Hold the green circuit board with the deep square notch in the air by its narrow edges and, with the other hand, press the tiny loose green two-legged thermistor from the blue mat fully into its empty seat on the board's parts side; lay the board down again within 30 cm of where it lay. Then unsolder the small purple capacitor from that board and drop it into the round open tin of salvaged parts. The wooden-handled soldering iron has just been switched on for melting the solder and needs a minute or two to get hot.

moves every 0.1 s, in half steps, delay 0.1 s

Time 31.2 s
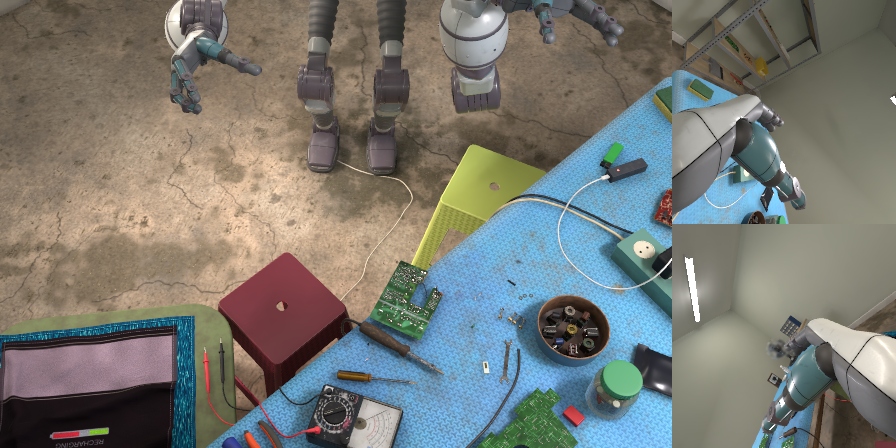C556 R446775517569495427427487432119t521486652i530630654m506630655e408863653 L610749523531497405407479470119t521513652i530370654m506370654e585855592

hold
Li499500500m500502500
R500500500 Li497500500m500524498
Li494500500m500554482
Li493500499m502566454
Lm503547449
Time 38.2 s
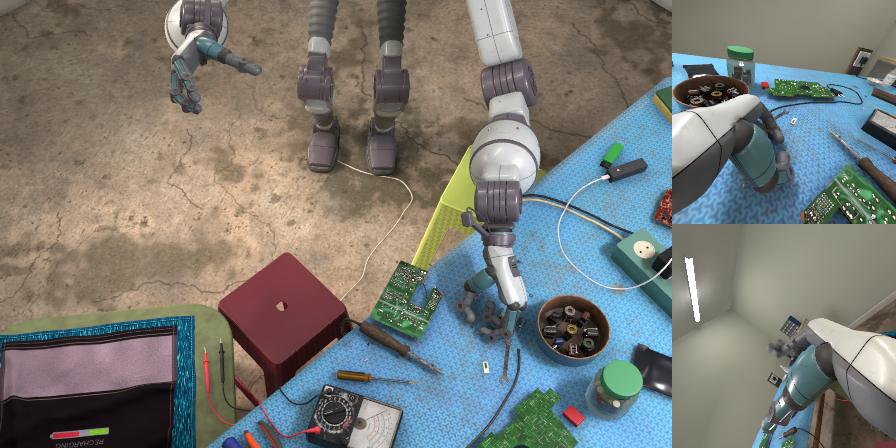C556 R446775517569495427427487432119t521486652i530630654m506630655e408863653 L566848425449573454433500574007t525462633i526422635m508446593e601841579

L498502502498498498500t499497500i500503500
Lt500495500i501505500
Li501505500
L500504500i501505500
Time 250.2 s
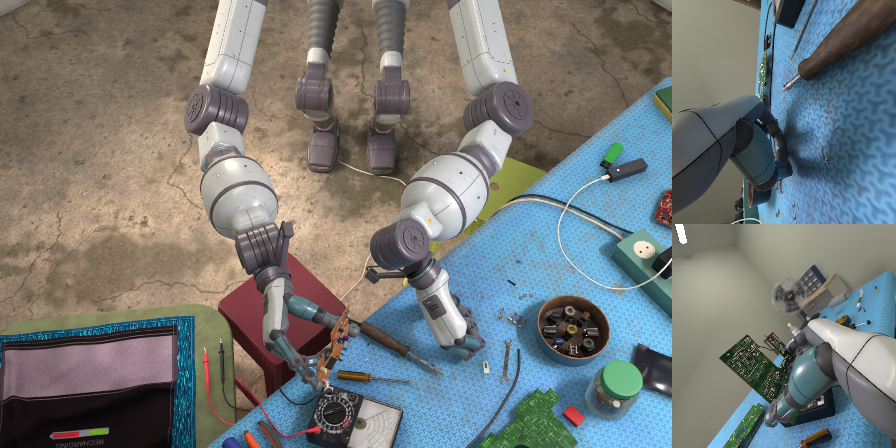C556 R498814396583520447450484415072t520493654i522620655m507551638e432836553 L565847421566574511483500599000t524455633i528434635m509446588e586820537

Lm500500496
hold
Lm500500497
hold
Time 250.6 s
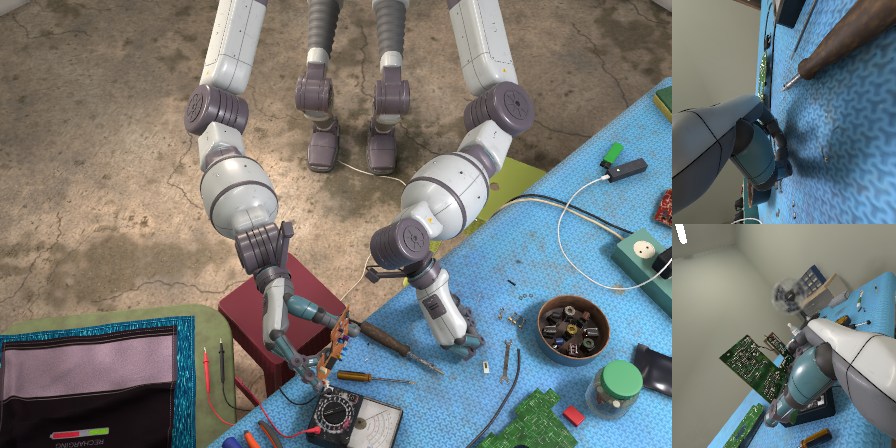C556 R498814396583520447450484415072t520493654i522620655m507551638e432836553 L565847422566574511483500599000t524455633i528433635m509446583e586820537

Lm500499498
hold
hold
L504504501
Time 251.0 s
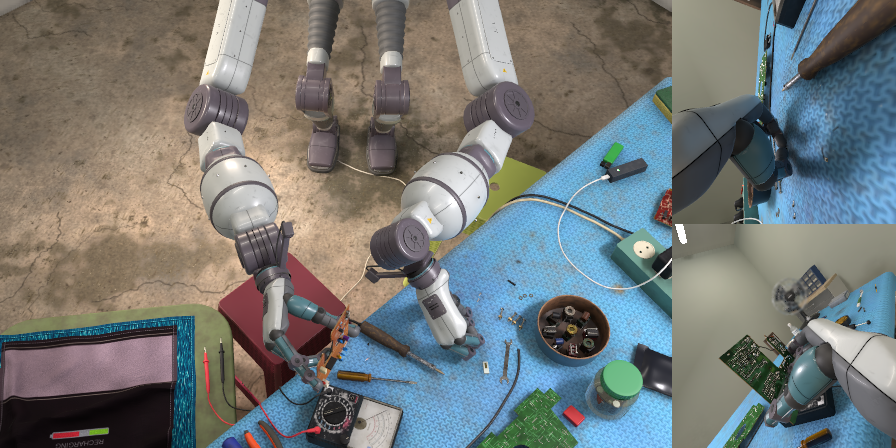C556 R498814396583520447450484415072t520493654i522620655m507551638e432836553 L565847422566574511483500599000t524455633i528433635m509445581e586820537

L504498501500498500500
L504492501499492506500
L504488499496486513500t500497499i500503499
L504486499495478519500t500498499i500502499m500500501
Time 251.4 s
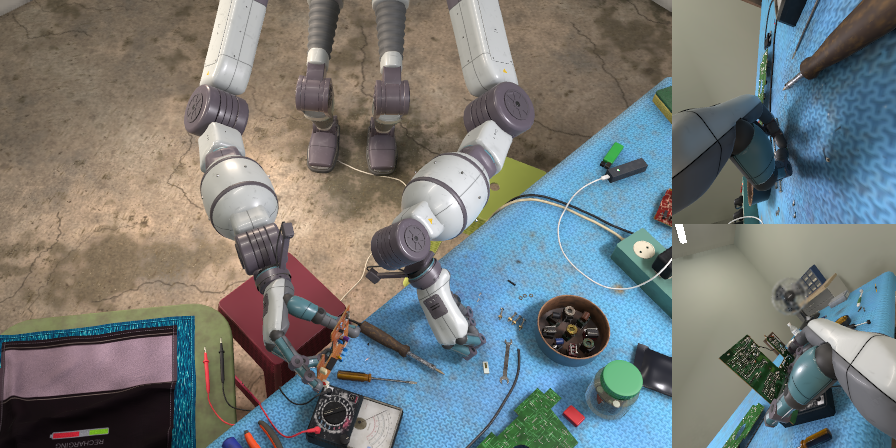C556 R498814396583520447450484415072t520493654i522620655m507551638e432836553 L566847422563576513479500598000t524455633i528434635m509445581e585819537

L504488501492474523500m500500502
L502492500488474522500m500500503
L504498503486474522500
L504500503484472522500
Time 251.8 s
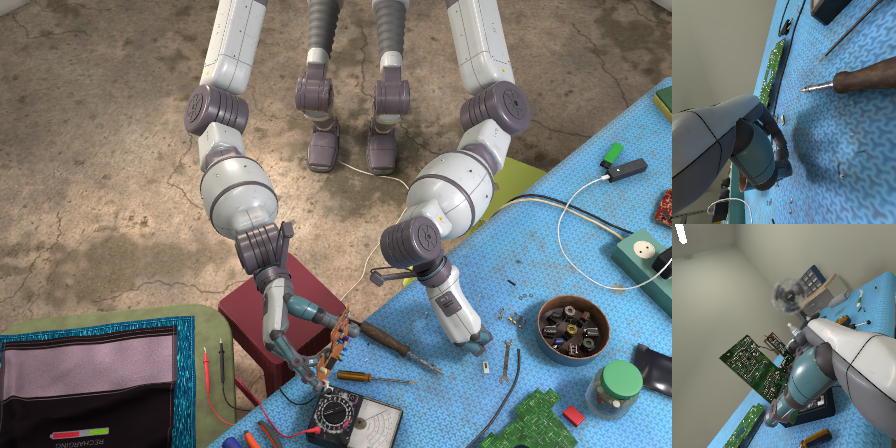C556 R498814396583520447450484415072t520493654i522620655m507551638e432836553 L566845422547586517462502592000t524455633i528434636m509445583e584819537

L504498503482472519500
L504498503482474519500
L504500503484474522500
L506502503484474522500
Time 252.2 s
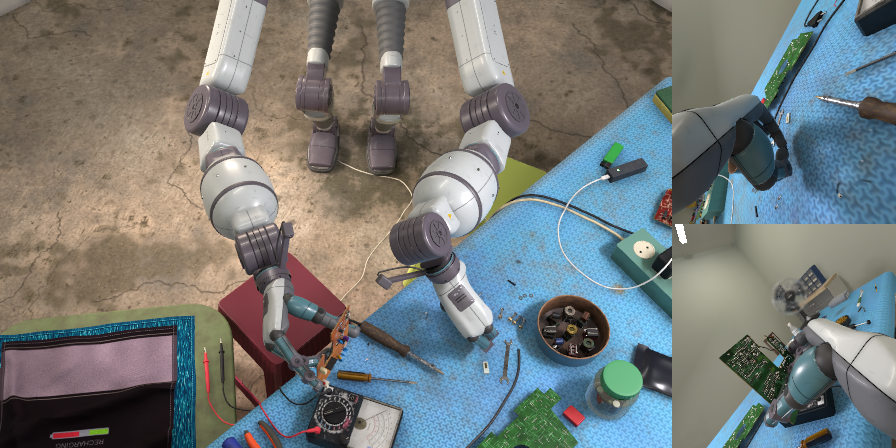C556 R498814396583520447450484415072t520493654i522620655m507551638e432836553 L566845422529595514443506582000t524455633i528434636m509445584e584822538

L504500503484474520500
L503502505484472520500e509514508
L503502505484472520500
L503500505482474519500
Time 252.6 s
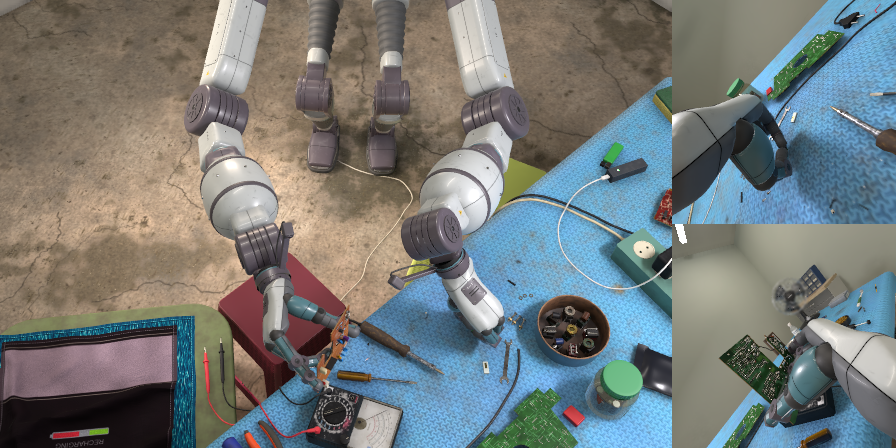C556 R498814396583520447450484415072t520493654i522620655m507551638e432836553 L566845423512599506427504568000t524455633i528434636m509445584e586825539

L501500504482474519500
L501502504479474517500
L501502504476474512500
L499504506476474508500
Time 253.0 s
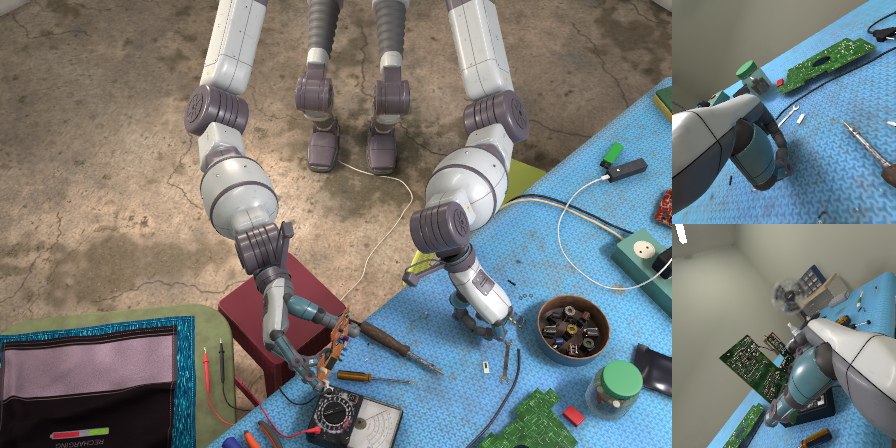C556 R498814396583520447450484415072t520493654i522620655m507551638e432836553 L566845423498600492415503552000t524455633i528434636m509445584e587832542

L497502504475472506500
L497504504473472505500
L499504506473474505500
L499504506475474504500i500503499m500500501
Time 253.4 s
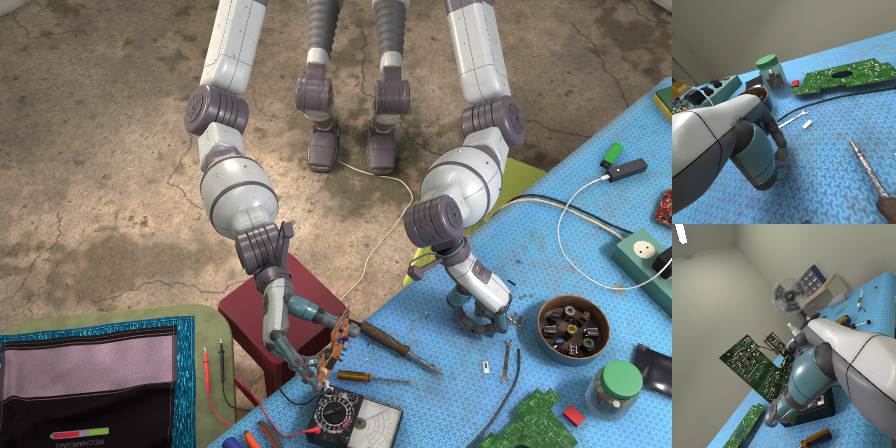C556 R498814396583520447450484415072t520493654i522620655m507551638e432836553 L565846423497596472406506533000t524455633i528434636m509445584e586839546

L497502504475474504500
L495502503473474505500t500497499e492522513
L497504504473474505500t500498499
L497504504473472505500
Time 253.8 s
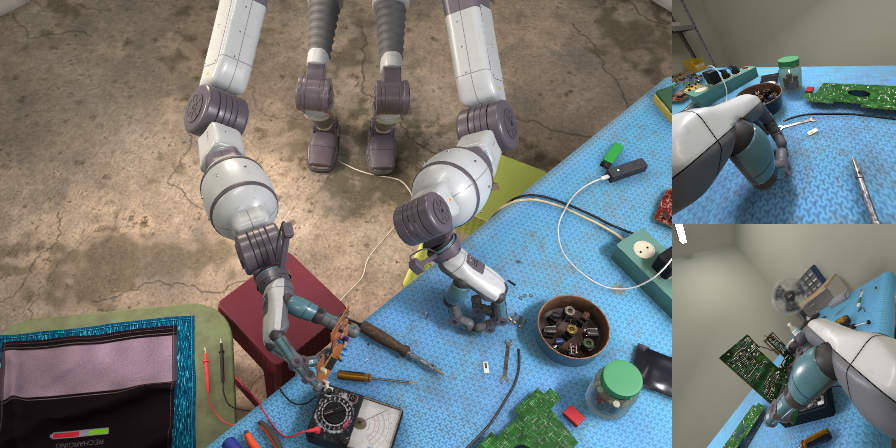C556 R498814396583520447450484415072t520493654i522620655m507551638e432836553 L565846423500589454401507513000t524455633i528434636m509445585e584844548

L495504503473472505500
L495506503475474504500
L497506504475474504500t501497499i501503498
L495506503473472501500
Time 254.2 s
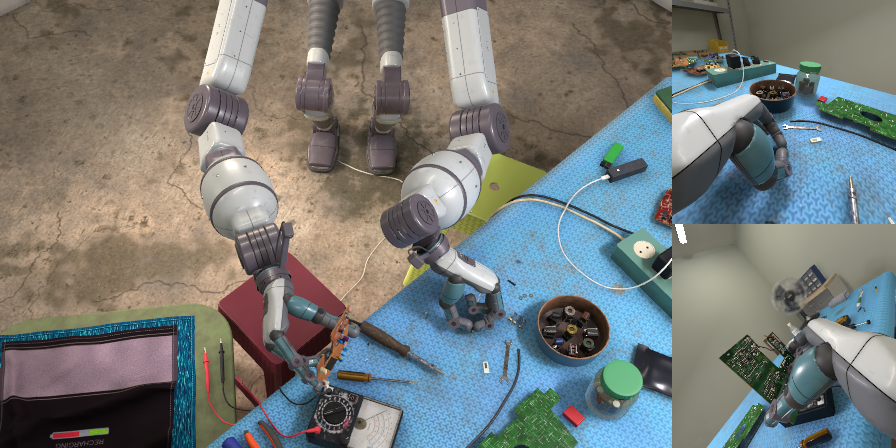C556 R498814396583520447450484415072t520493654i522620655m507551638e432836553 L565846423508577437401502490000t524455633i528434636m509445585e580848550

L495510503474474499500t500498499
L496508501484484497500
hold
L500498498
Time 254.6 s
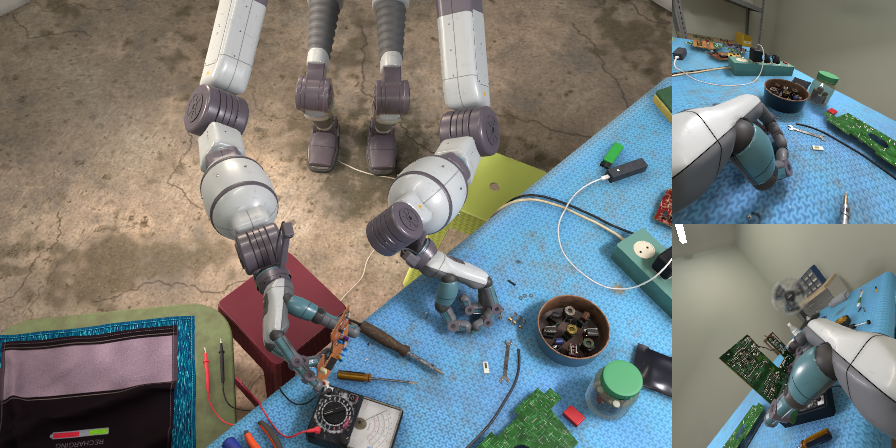C556 R498814396583520447450484415072t520493654i522620655m507551638e432836553 L565848424517569429403501477000t524455634i528434636m509445585e576850551

L502500500500500500500
R500500500 L500500500
hold
hold
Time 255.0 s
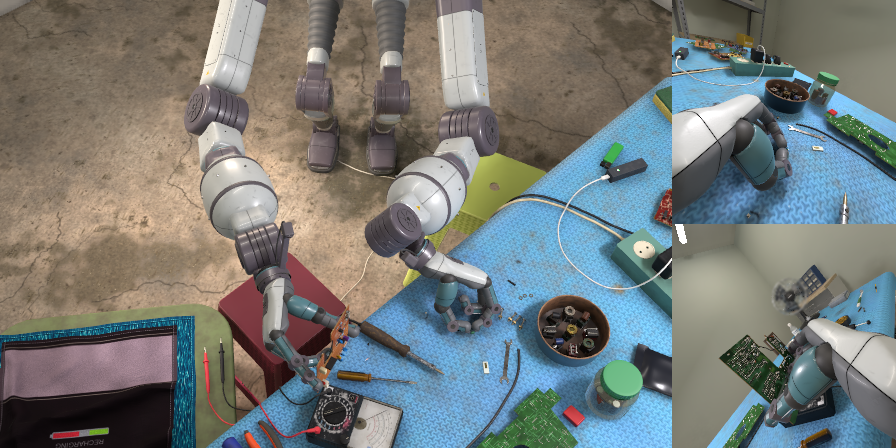C556 R498814396583520447450484415072t520493654i522620655m507551638e432836553 L565847423517569429403501477000t524455634i528434636m509445585e576850551

L500502500
L500506500
L500510500
L500508500e508502501
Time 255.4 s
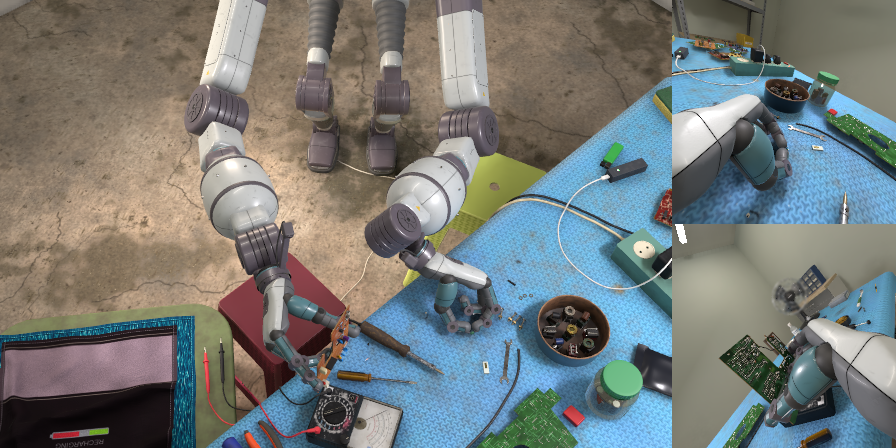C556 R498814396583520447450484415072t520493654i522620655m507551638e432836553 L565848423517569429403501477000t524455634i528434636m509445585e576851552

L500508500
L500500500
hold
hold
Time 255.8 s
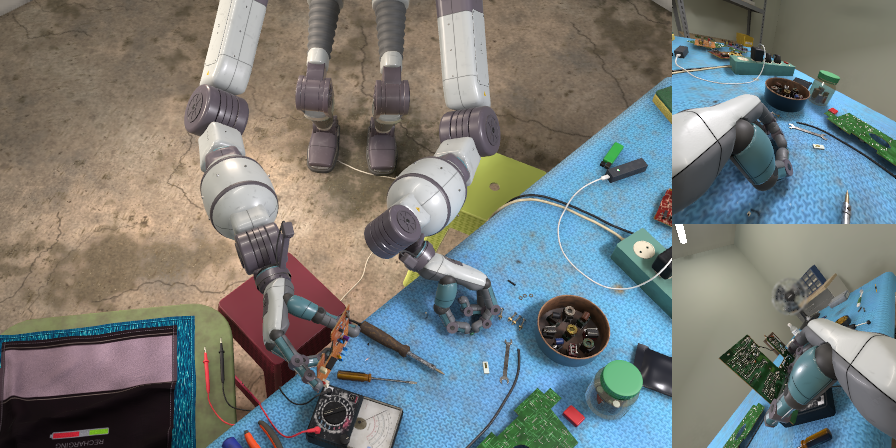C556 R498814396583520447450484415072t520493654i522620655m507551638e432836553 L565849424517569429403501477000t524455633i528434636m509445585e576851551

hold
hold
hold
Lt500499499i500501499
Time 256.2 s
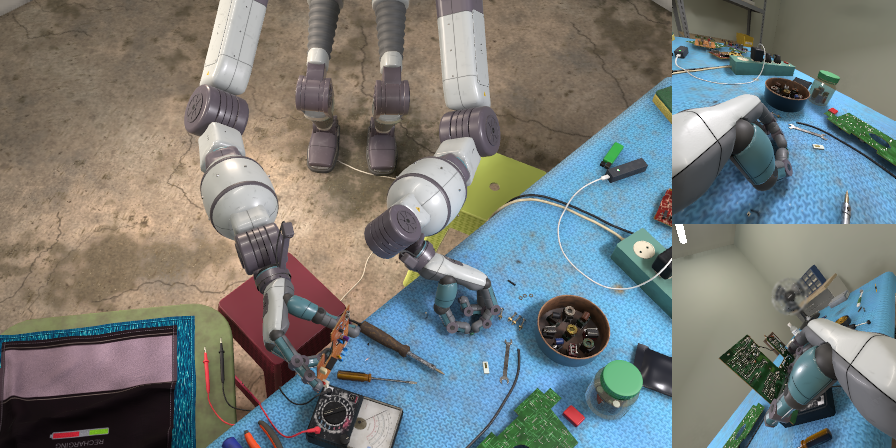C556 R498814396583520447450484415072t520493654i522620655m507551638e432836553 L565849424517569429403501477000t524455633i528434636m509445585e576851551

Lt500499500i500501500
Lt500501500i500499500
hold
Lt500502500i500498500
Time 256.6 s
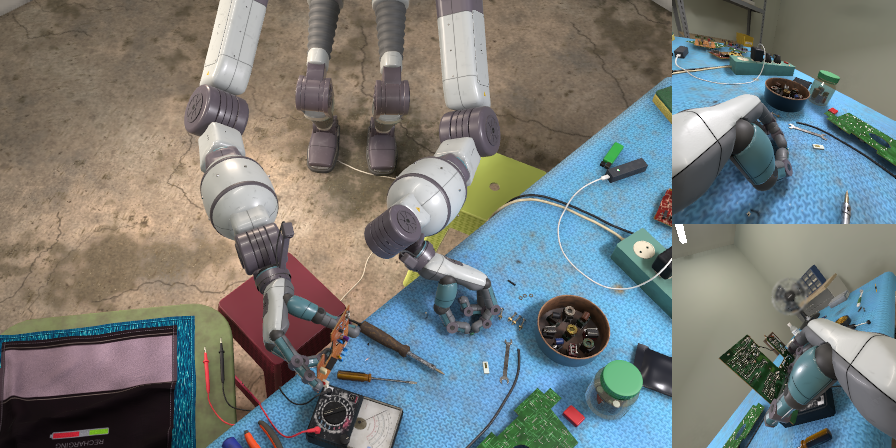C556 R498814396583520447450484415072t520493654i522620655m507551638e432836553 L564849424517569429403501477000t524455633i528433636m509445585e576851551

Lt500502500i500498500
Lt500506500i500495500
Lt500510500i499490500m500500504
Lt500512502i498488500m500501506
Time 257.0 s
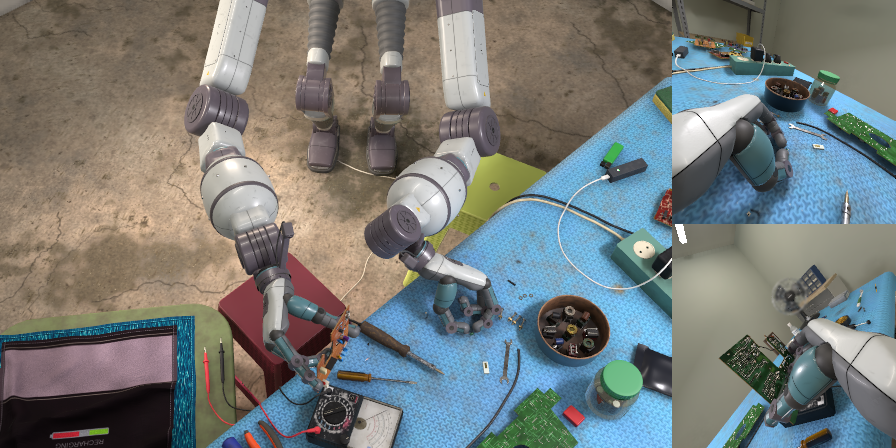C556 R498814396583520447450484415072t520493654i522620655m507551638e432836553 L564849424517569429403501477002t524459633i528430636m509445585e576851551

L502500500t500507501m500500506
Lt500503500
Lm500500502
Lt499501499
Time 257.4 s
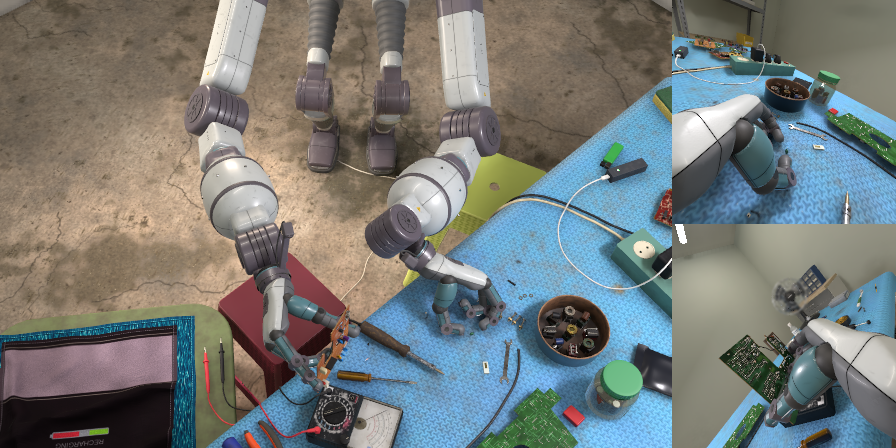C556 R498814396583520447450484415072t520493654i522620655m507551638e432836553 L565849424517569429403501477015t525468634i526419636m509445592e576851551

Lt499500499
hold
hold
hold
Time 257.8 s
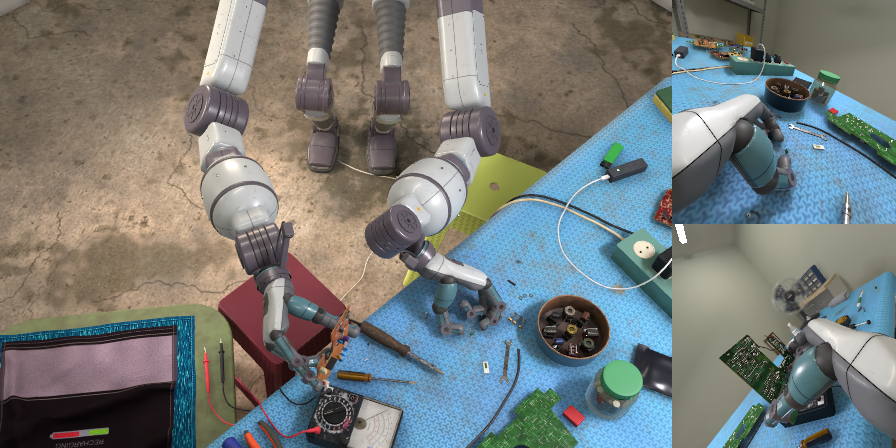C556 R498814396583520447450484415072t520493654i522620655m507551638e432836553 L565849424517569429403501477015t524468633i526419636m509446592e576851551

hold
hold
hold
L500484500500506500500
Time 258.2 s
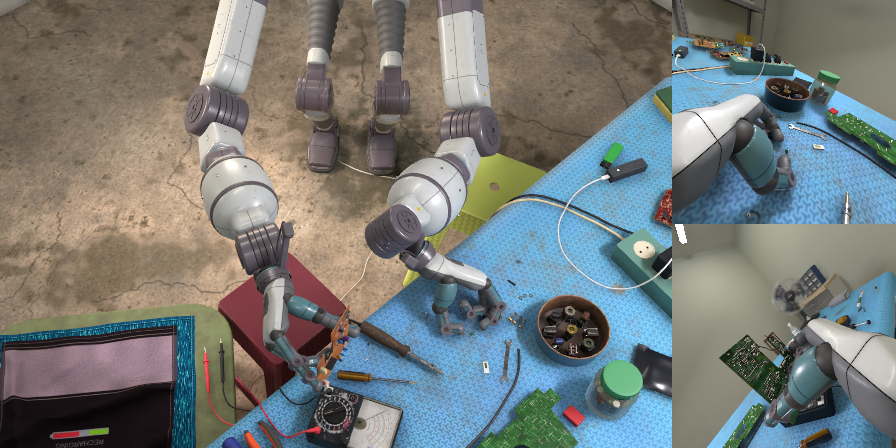C556 R498814396583520447450484415072t520493654i522620655m507551638e432836553 L565849424517569429403501477015t524468633i526419636m509446592e576851551

L500472500500514500500t500499500
L504476501500524500500
L504490499502534500500t500498500
L506500499502538500500t500498500
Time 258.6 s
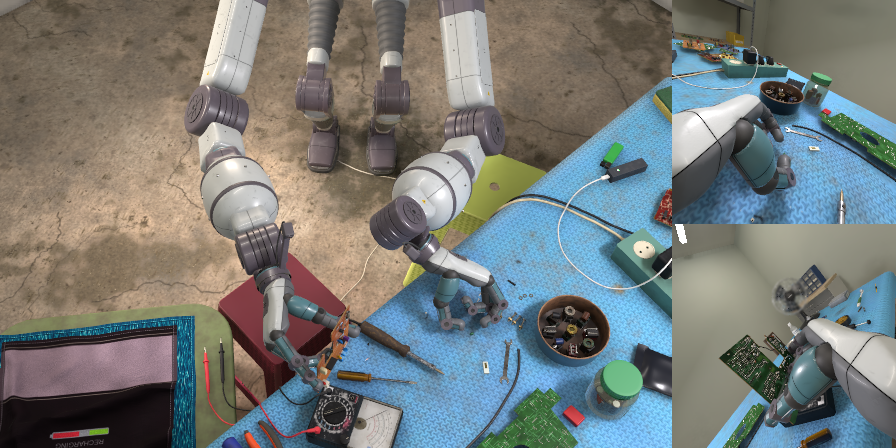C556 R498814396583520447450484415072t520493654i522620655m507551638e432836553 L565844424508569428401501490014t524467633i526419636m509446592e583853554

L506500499502538500500
L504498499500538500500
L505498497500538500500
L505500497502540500500
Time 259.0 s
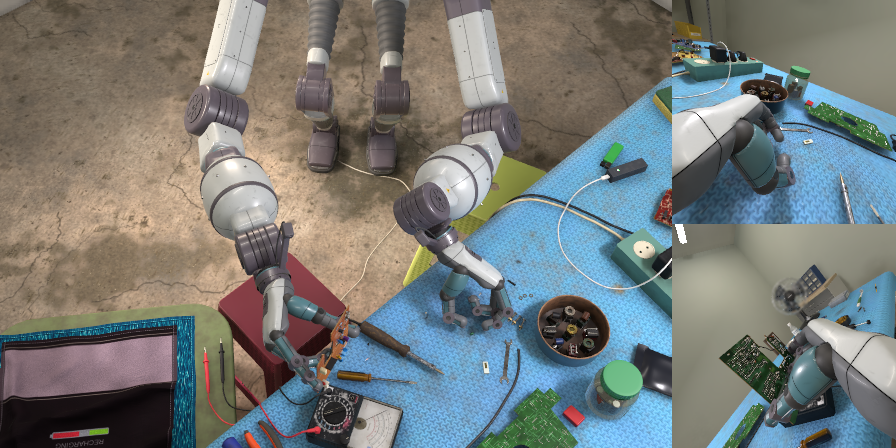C556 R498814396583520447450484415072t520493654i522620655m507551638e432836553 L564844423489570429402502517013t524465633i526419636m509446592e594856559

L505500497502540500500e559500523
L507498497500538500500
L507498497500538500500
L505500497502540500500
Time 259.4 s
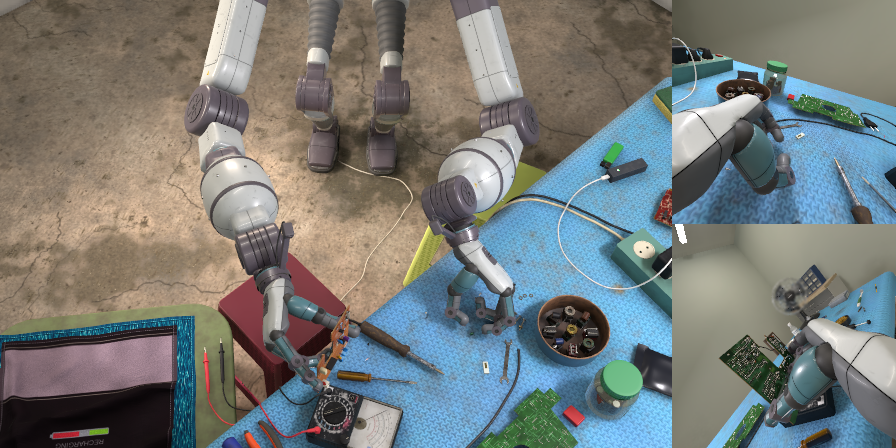C556 R498814396583520447450484415072t520493654i522620655m507551638e432836553 L565844423470570436410502544013t524465633i526419636m509446592e605856563

L505498497502540500500
L505498497502538500500e551482511
L505498497502538500500
L505500497502540502500
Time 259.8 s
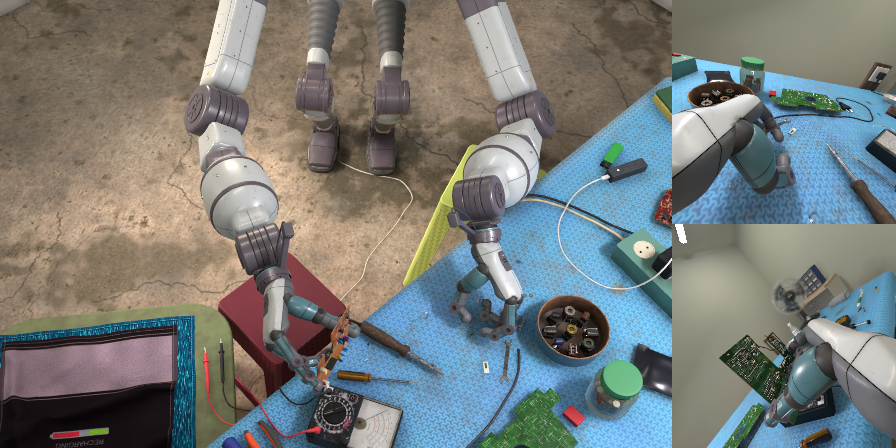C556 R498814396583520447450484415072t520493654i522620655m507551638e432836553 L564843422454572447426502567013t524465633i526419636m509446592e615852565

L506502499502540502500
L508502501502538500500
L506502501502538500500
L506504501502540500500
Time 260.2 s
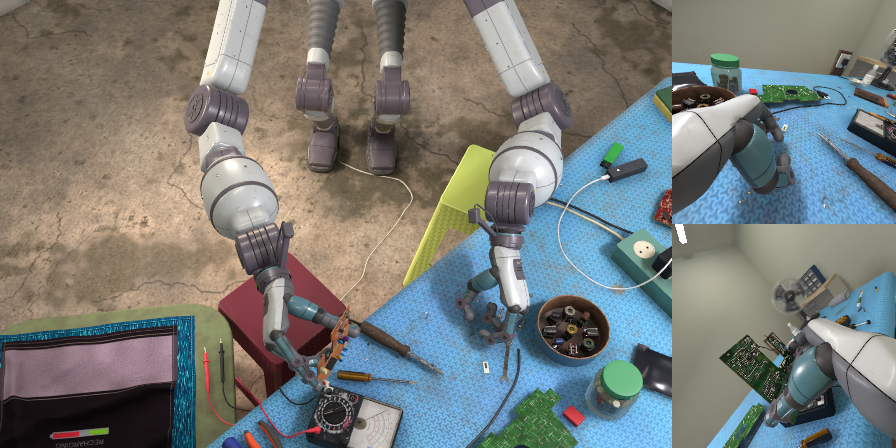C556 R498814396583520447450484415072t520493654i522620655m507551638e432836553 L565843423442572463448502585013t524465633i526419636m509446592e622848566

L506502501502540502500e523468494
L506502501502538502500
L504502501502538500500
L502504500502540500500
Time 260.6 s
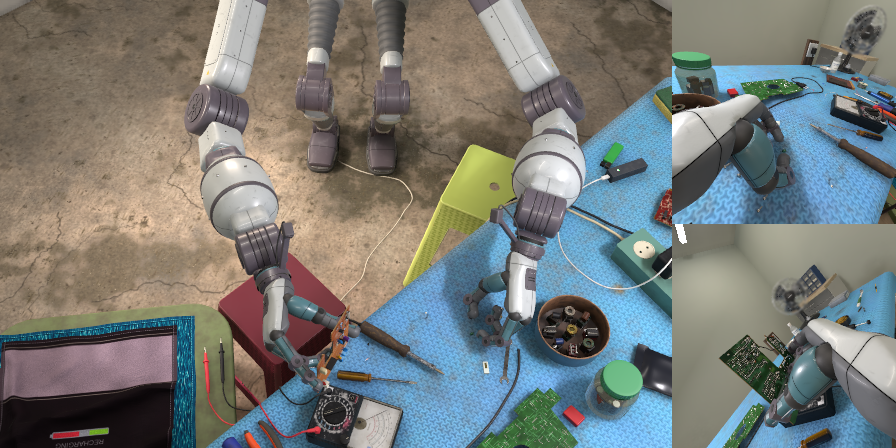C556 R498814396583520447450484415072t520493654i522620655m507551638e432836553 L565844424434573481473501596013t524465633i526419636m509446592e625842564

L502502498502536500500
L502500500502522500500
L500500500500508500500
L500500500
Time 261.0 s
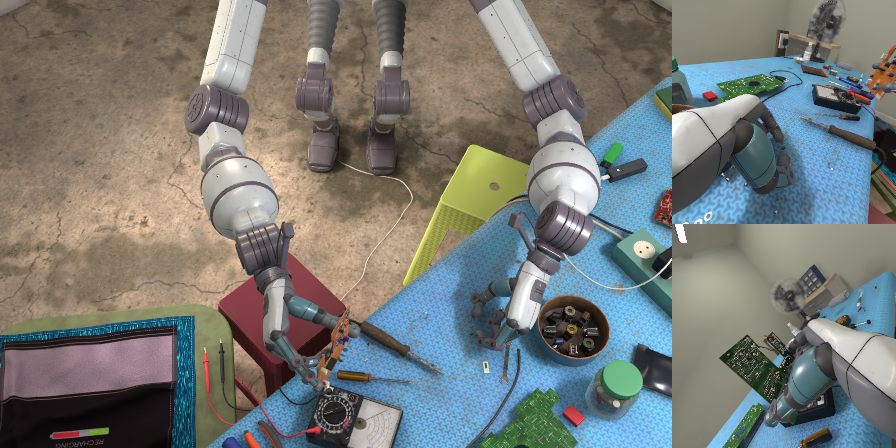C556 R498814396583520447450484415072t520493654i522620655m507551638e432836553 L566844425432573496494500600013t524465633i526419636m509446592e624838561

hold
hold
hold
hold
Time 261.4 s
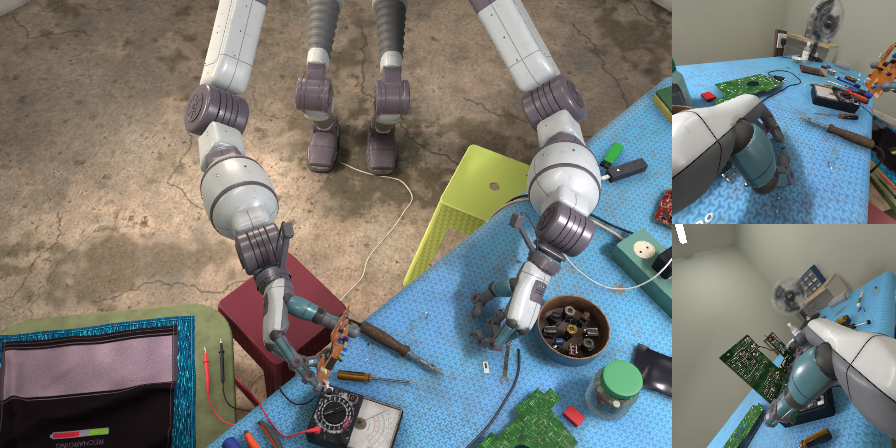C556 R498814396583520447450484415072t520493654i522620655m507551638e432836553 L566844425432573496494500600013t524465633i526419636m509446592e623838561

Le518484501
Le534466502
Le538458501
Le536458500
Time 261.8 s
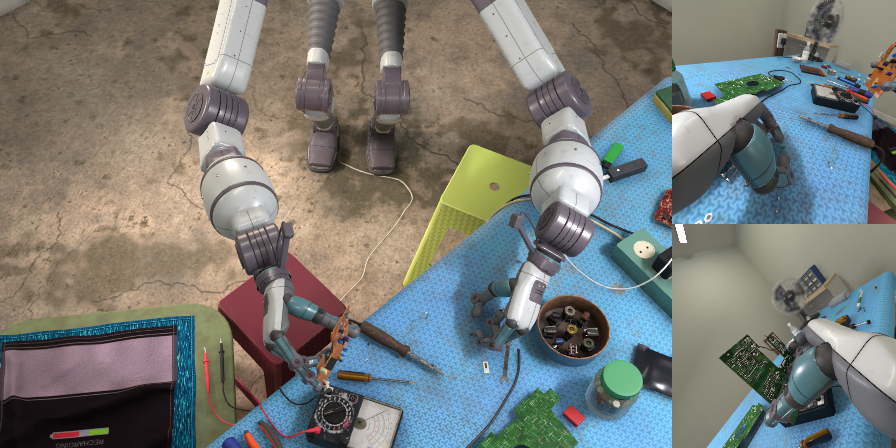C556 R498814396583520447450484415072t520493654i522620655m507551638e432836553 L565844425432573496494500600013t524465633i526419636m509446592e629833561

L502502500e532460502
Le530458501
L502500500e528458501
Le518472499
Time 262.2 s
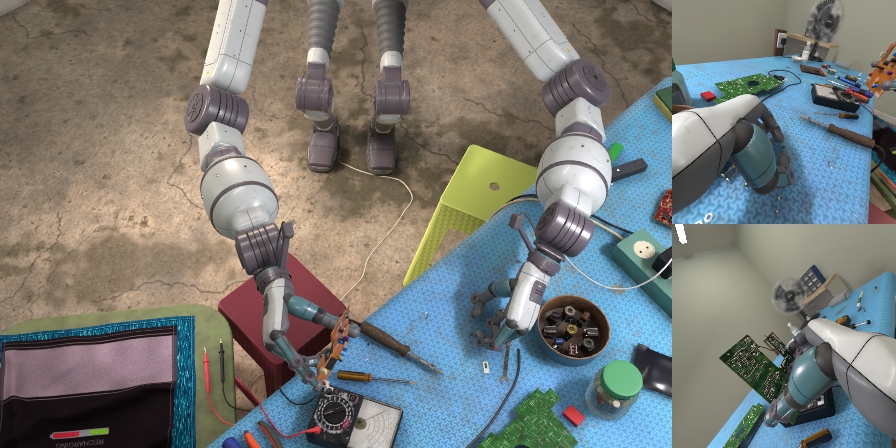C556 R498814396583520447450484415072t520493654i522620655m507551638e432836553 L565844425432573496494500600013t524465633i526419636m509446592e635824561

hold
hold
hold
hold
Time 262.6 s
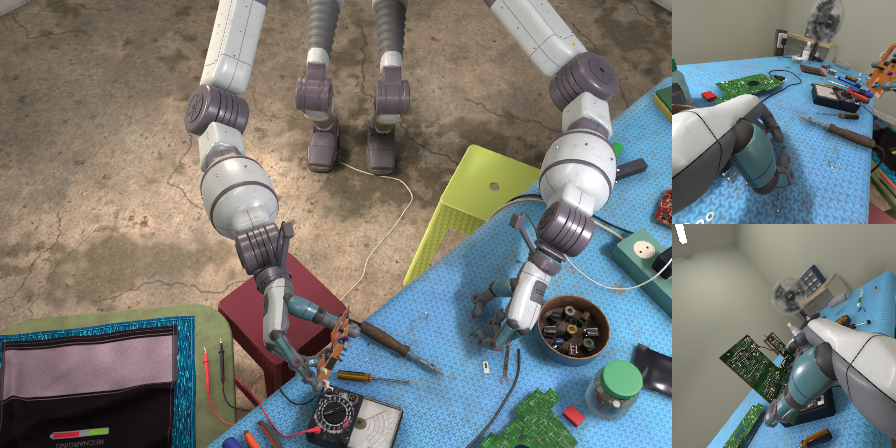C556 R498814396583520447450484415072t520493654i522620655m507551638e432836553 L566844425432573496494500600013t524465633i526419636m509446592e636823561

L496504497500492500500
L495510493500484500500
L495510493500484500500
L495508493500486500500
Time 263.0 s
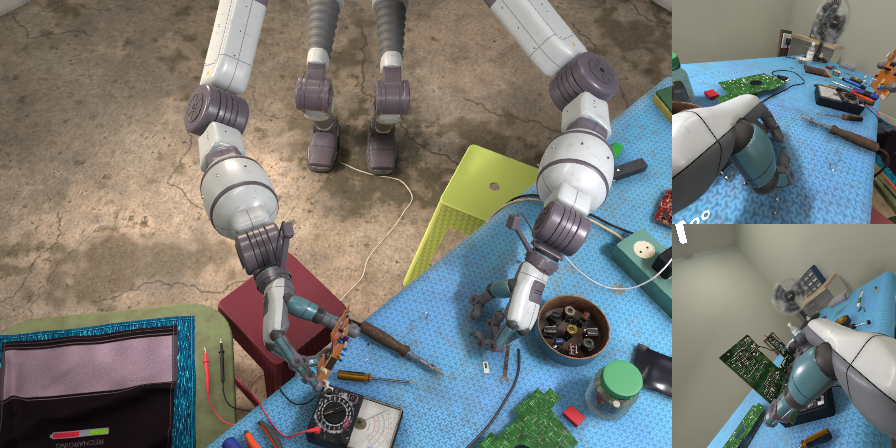C556 R498814396583520447450484415072t520493654i522620655m507551638e432836553 L565846424432573491487500599013t524465633i526419636m509446592e637823562

L495506493500488500500
L497506495500492500500
L498504498500496500500
L500502500
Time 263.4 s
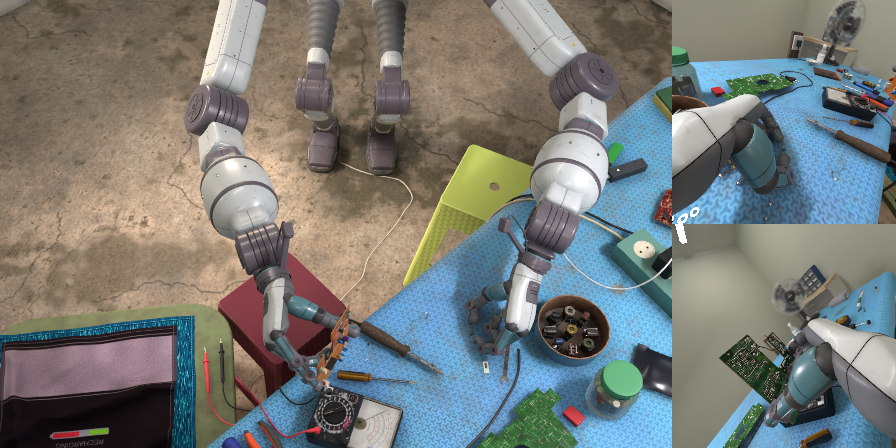C556 R498814396583520447450484415072t520493654i522620655m507551638e432836553 L564847422433573486480500598013t524465633i526419636m509446592e637824562

hold
hold
L500500500t500497500i500503499
L498502498t500499500i500502499
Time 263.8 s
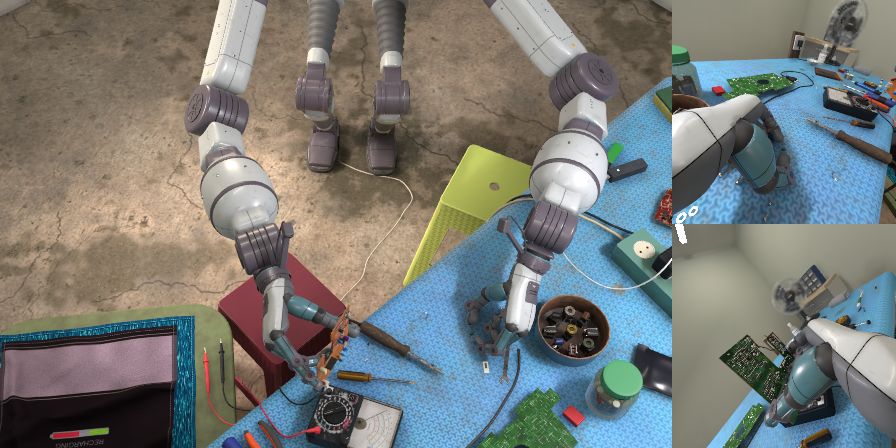C556 R498814396583520447450484415072t520493654i522620655m507551638e432836553 L564847422433573486480500598013t524465633i526419636m509446592e637824562

L497504495t500498499i500504498m500500497
L497504493t500499500i500501500m500500501
L499506496t500501500m500500501
L498506500t500498500i500502500m500500499
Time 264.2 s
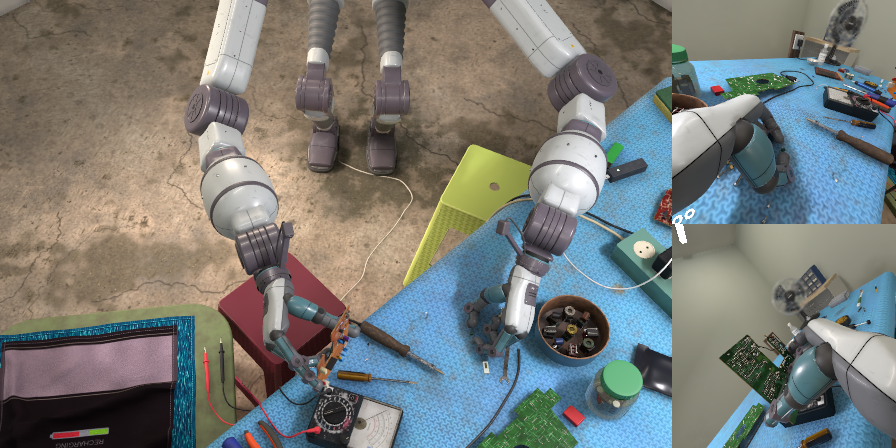C556 R498814396583520447450484415072t520493654i522620655m507551638e432836553 L564848421433573486480500598009t524463633i526422635m509446592e636824562

L500508500t500499501i500500501m500500501
L500500500t500500501i500501500m499500500
Lt500498500i501502499m500500497
Lt500497499
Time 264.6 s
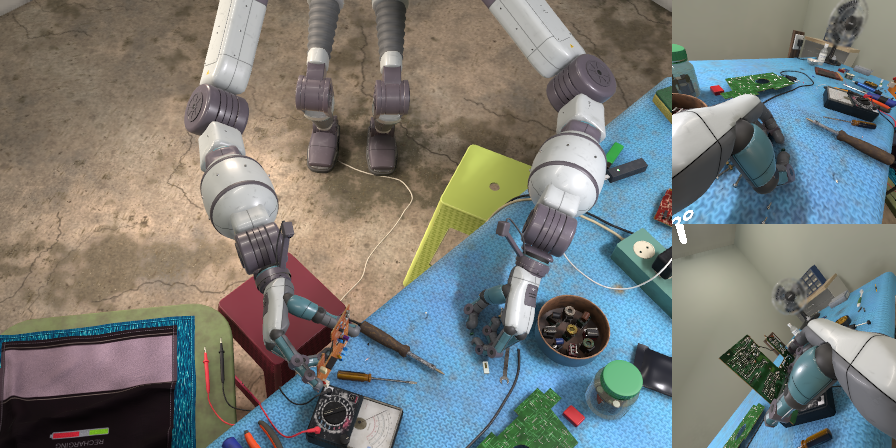C556 R498814396583520447450484415072t520493654i522620655m507551638e432836553 L564848421433573486480500598007t525462633i527423635m508446591e635824561

L500500500i500502499m500500496
Lm500500496
Lm500500496
Lt499499501i500501501m500500506
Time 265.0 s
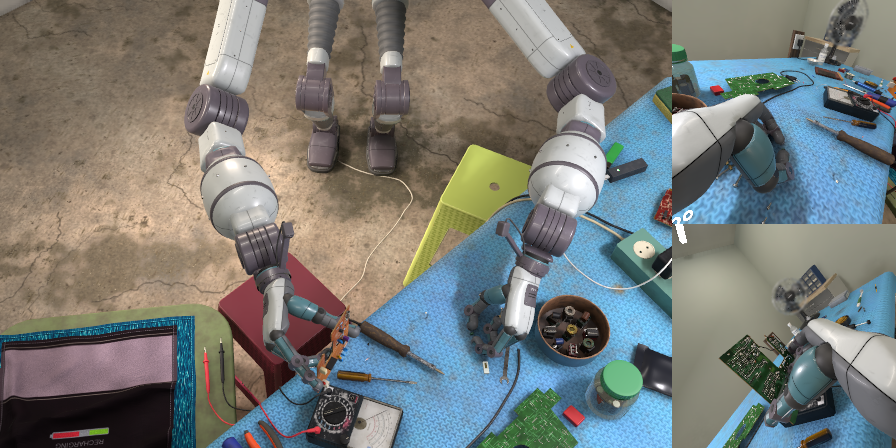C556 R498814396583520447450484415072t520493654i522620655m507551638e432836553 L564848421433573486480500598003t525459632i527425634m509446586e635824562

L500500502500498498500t499497501i500503501
Lt499496501i500503501
Lt500496501i501504501
L500502500t500496500i501504500
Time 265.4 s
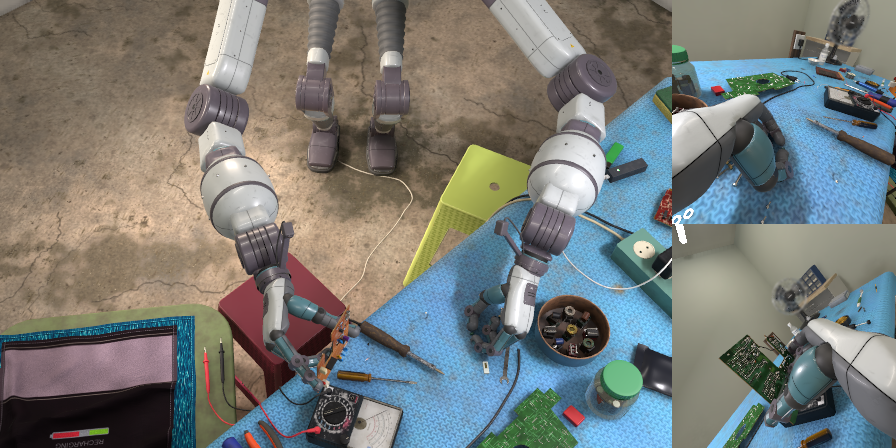C556 R498814396583520447450484415072t520493654i522620655m507551638e432836553 L564848421434573486479500598000t524456633i527428635m509446593e636824562

Lt500497500i501505500
Lt499497500i500505500
Lt499497500
Lt500500499i500501499m500500499
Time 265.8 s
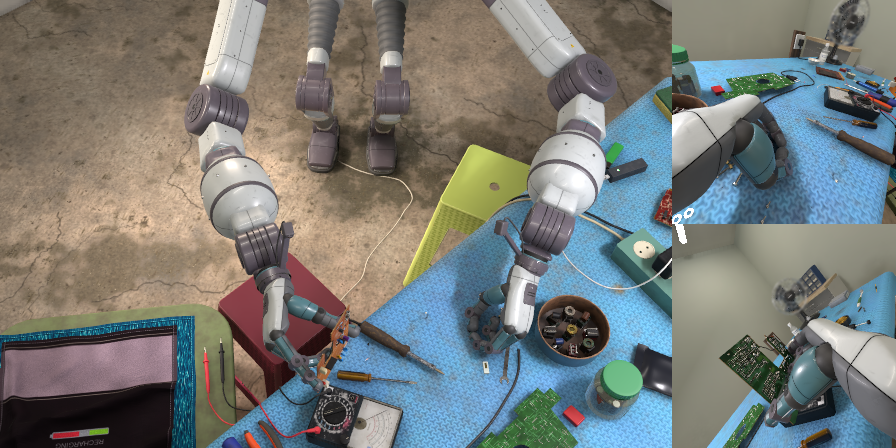C556 R498814396583520447450484415072t520493654i522620655m507551638e432836553 L564847422434573486479500598000t524453634i527433636m509446593e636824562

Lt500498498i500502498m500500496
hold
Lm500500496
Lm500500496
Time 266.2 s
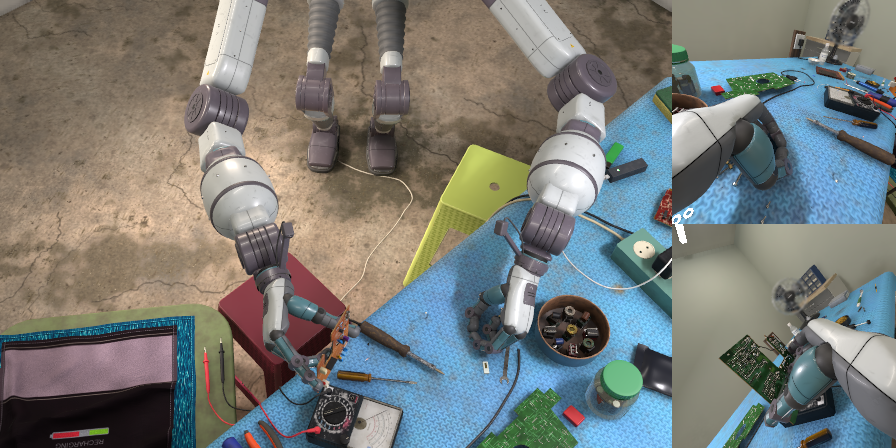C556 R498814396583520447450484415072t520493654i522620655m507551638e432836553 L564848421434573486479500598000t525453632i528433635m509446589e636824562

L498496500501500494500m500500496
L498486500504500480500
L498478500506500469500t500498500
L498478500507500463500
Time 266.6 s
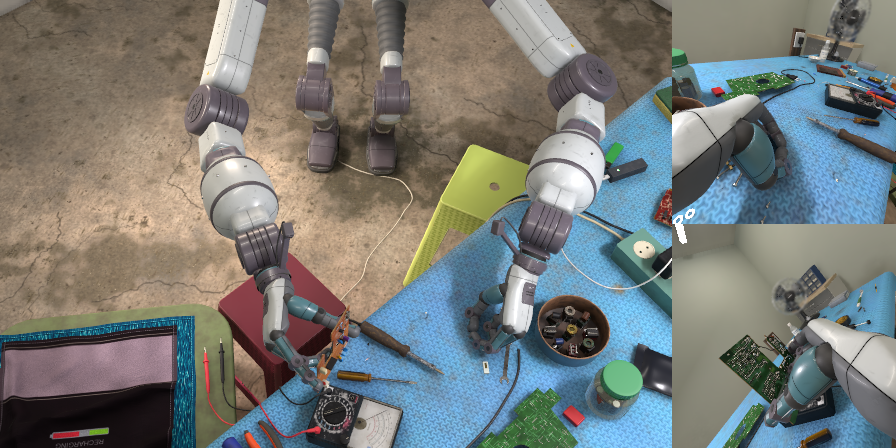C556 R498814396583520447450484415072t520493654i522620655m507551638e432836553 L564846421443581488479500598000t524453632i528433635m509446585e635820559

L498486500509500463500
L498492498509500463500
L496494497509500463500t500497499m500500499
L496494499507500463500i500503499m500500498e473460469
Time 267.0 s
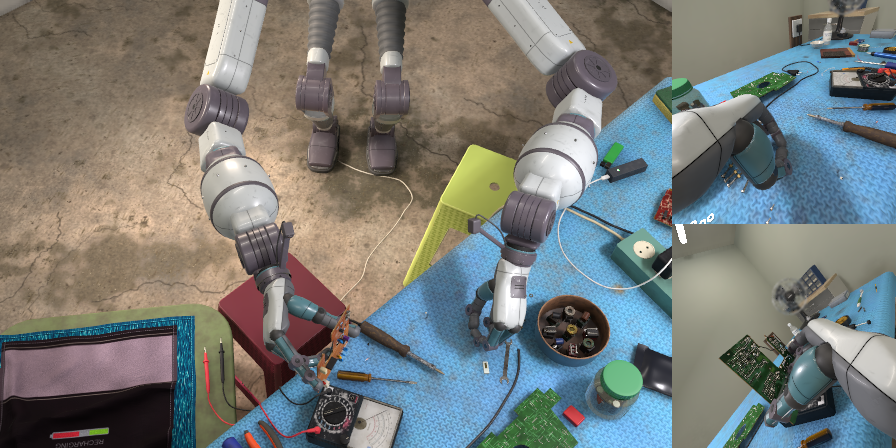C556 R498814396583520447450484415072t520493654i522620655m507551638e432836553 L564845422464593492479500598000t524453633i528433635m509446585e630813553

L496494499507500463500m500499497
L498494500509500463500
L498496500509500463500m500499498
L496496499509500463500t501497499
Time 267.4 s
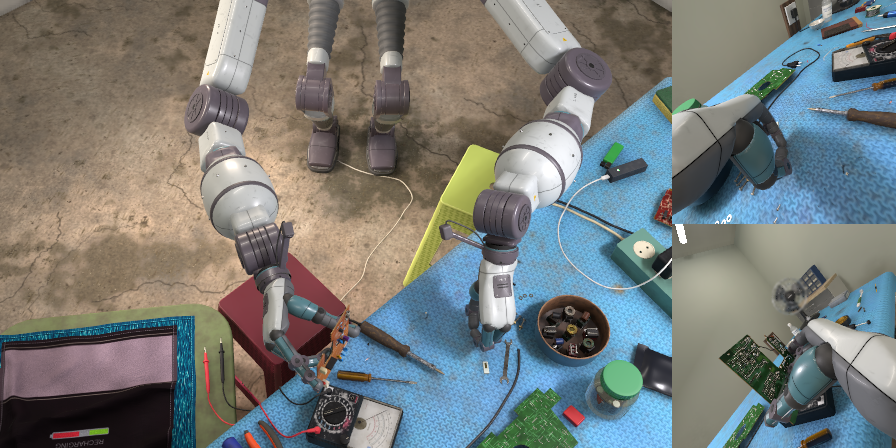C556 R498814396583520447450484415072t520493654i522620655m507551638e432836553 L565844422490599498479500598000t524453633i528433635m509445582e623805547

L496498499507500463500
L494498499507500463500
L494498499509500463500
L494498499509500463500e450472475
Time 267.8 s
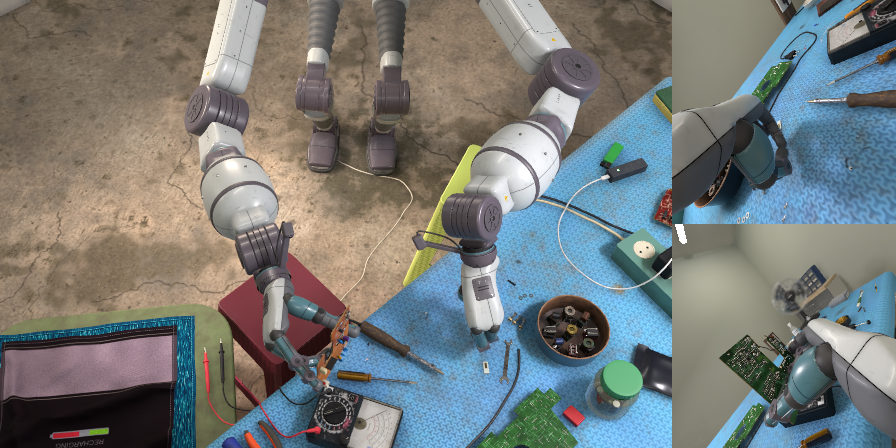C556 R498814396583520447450484415072t520493654i522620655m507551638e432836553 L565844422516599503479500598000t524453633i528433635m509444581e613801541

L494498499509500463500
L494498499509500463500t500497499
L496500499507500463500
L496504499507500463500i501503498
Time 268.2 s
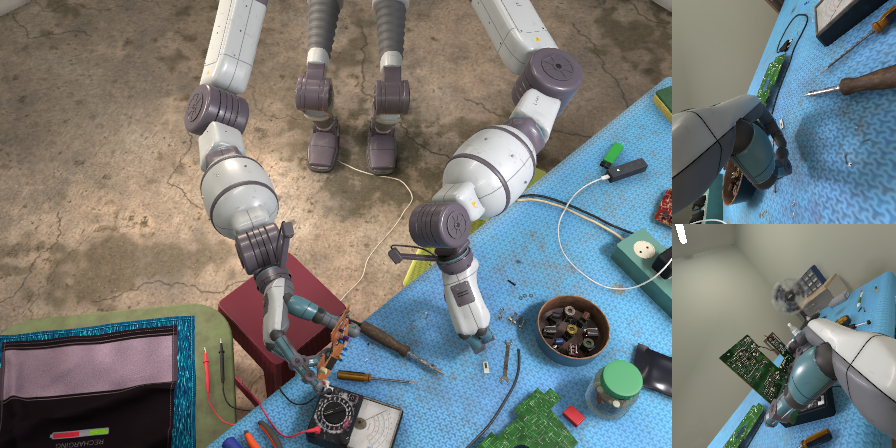C556 R498814396583520447450484415072t520493654i522620655m507551638e432836553 L565843422542590509479500598000t524453633i528433635m509444581e602796536

L496506499508500465500
L494508499508500465500
L494510499505500470500i500503499
L496508499503502484500
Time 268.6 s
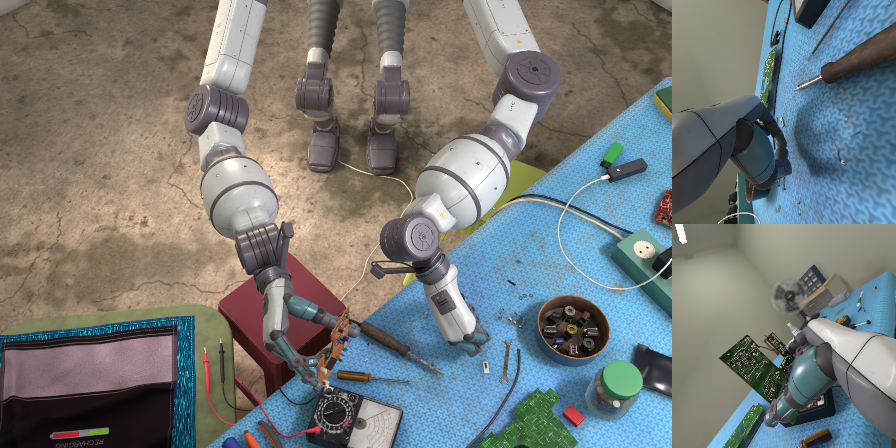C556 R498814396583520447450484415072t520493654i522620655m507551638e432836553 L565844422563576514478500598000t524453633i528433635m509444581e591795533

Lt501498499i500502499m500501501e496492497
L502500500500500500500m500501502
R500498500 Lm500501503
R500500500 L500498500500500500500
